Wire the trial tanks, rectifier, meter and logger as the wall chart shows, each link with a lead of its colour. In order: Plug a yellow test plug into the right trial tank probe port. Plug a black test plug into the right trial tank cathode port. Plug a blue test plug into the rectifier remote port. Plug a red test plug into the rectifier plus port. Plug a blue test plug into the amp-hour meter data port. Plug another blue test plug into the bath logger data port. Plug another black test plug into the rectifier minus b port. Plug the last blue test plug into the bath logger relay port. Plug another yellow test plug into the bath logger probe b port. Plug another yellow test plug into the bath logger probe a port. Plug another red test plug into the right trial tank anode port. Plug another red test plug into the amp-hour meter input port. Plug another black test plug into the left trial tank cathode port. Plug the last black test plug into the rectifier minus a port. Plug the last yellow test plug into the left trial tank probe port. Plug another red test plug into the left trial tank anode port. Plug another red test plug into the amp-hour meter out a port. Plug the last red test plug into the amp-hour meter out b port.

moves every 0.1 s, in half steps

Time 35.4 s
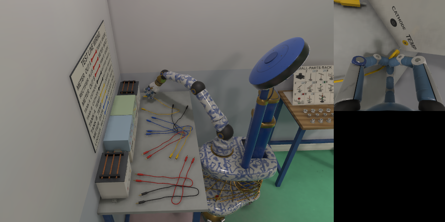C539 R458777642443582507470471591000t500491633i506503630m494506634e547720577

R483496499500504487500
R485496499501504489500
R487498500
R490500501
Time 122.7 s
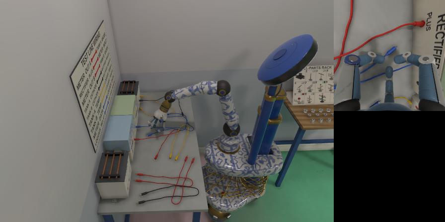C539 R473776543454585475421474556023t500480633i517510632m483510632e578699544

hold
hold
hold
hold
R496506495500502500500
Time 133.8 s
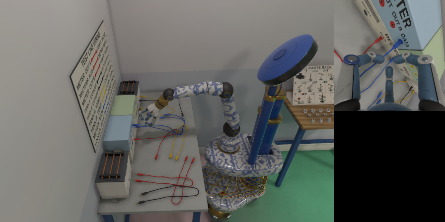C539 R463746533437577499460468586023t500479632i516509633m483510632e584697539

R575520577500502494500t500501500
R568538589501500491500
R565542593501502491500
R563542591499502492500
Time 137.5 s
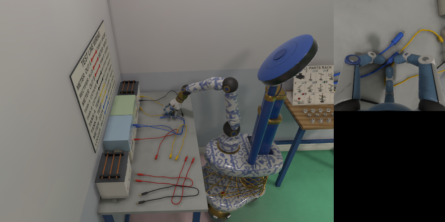C539 R498785591448586501458474587023t500481632i517510633m483510632e590696548

hold
hold
Rt500502501i497498500m502499501
Rt500504501i495497500m504497501
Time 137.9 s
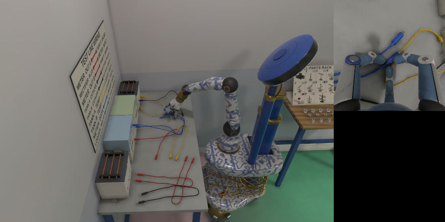C539 R498785591448586501458474587022t500481632i516510633m484510632e590696548

Rt500505500m504497500
Rt500505500i495497500m505497500
Rt500504500i495497500m505497500
Rt500504500i495497500m505497500
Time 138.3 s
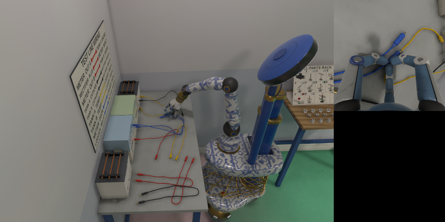C539 R498785591448586501458474587008t500488633i510506633m490506633e590696548

Rt500505500i495497500m505497500
Rt500505499i500500499m501499499
Rt500503500
Rt500503497i495497496m506496495
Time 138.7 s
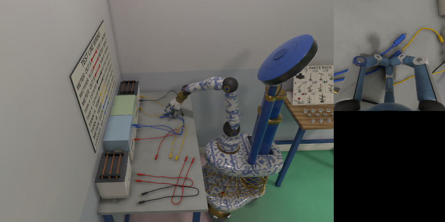C539 R498785591448586501458474587002t500492633i509505632m491505633e590696548

Rt500502498i494496497m506496496
R500502500t500502498i493496497m506496497
R500504500t500503498i494497497m506497496
R500504500t500504497i494497496m507496495
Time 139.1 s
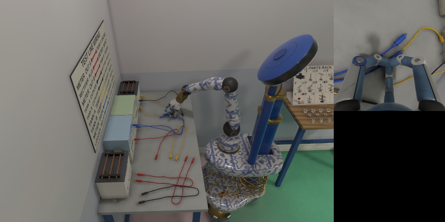C539 R498785591448586501458474587000t500492632i506503632m493504632e590696548

R500506500t500505497i493496495m508496495
Rm509495494
Rt500503498i495497497m506497496
R499500498i496498497m505497497
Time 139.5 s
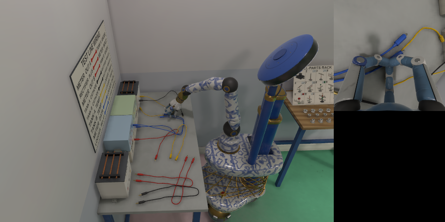C539 R498785591448586501458474587000t500493632i506503631m494504632e589696548

R499498498i495497497
R500492500t500504498i494497497m506496496
R500486500i493496496m507496495
R500478500t500505497i492496495m508496494
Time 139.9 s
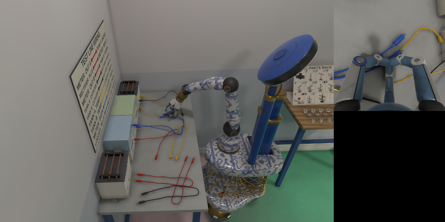C539 R499783591448586500458474587000t500493632i506503632m494503632e591696548

R500474500t500506496i492496494m509495493
R500474500i491495494
R500476500t500507495i490495493m510494492
Ri490494492m511494491
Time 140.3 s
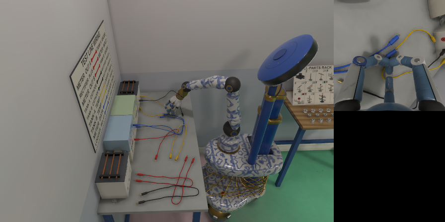C539 R499778591448586501458474587000t500493632i506503632m494503632e593696548

R500496500
Rt500504498i494497497m506497496
Rt500501499i498499499m502499498
Rt500500499i498500499
R502498499500504500500t500497499i501502499m499500498
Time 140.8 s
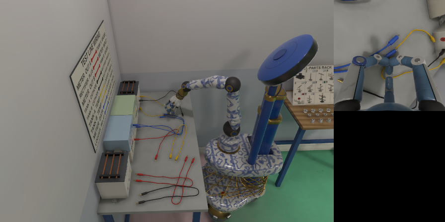C539 R499778591448586501458474587000t500492632i506503632m493503633e594696548

R506496498500508500500t500492500i507505500m493504499
R510494497500514500500t500489501i510507500m490506500
R510492499500516500500t500491501i509506501
R510494499500512500500
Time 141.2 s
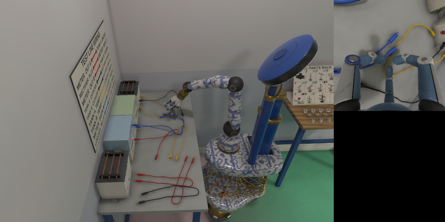C539 R501776591449586506467474591021t500481633i515510632m484509632e598695548

R506496498500506500500t500499500i502501501
R502496499500504500500
hold
hold
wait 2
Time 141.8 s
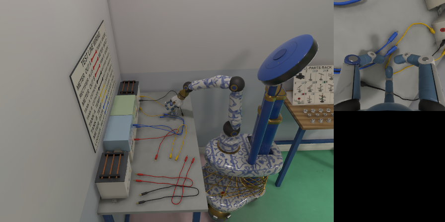C539 R501776591449586507470474592023t500480633i516510633m483509632e599695548

R486506502498500494500
R472512503498498488500
R457520503498498482500
R453524504498500480500
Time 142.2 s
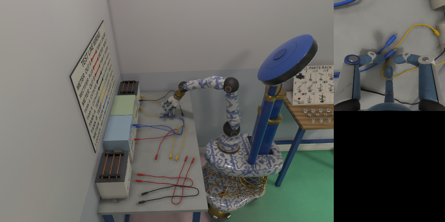C539 R496778591456590506467478592023t500480633i516510633m483509632e588696547

R463530503498500486500
R482530502498500494500
R496518501
R500506500
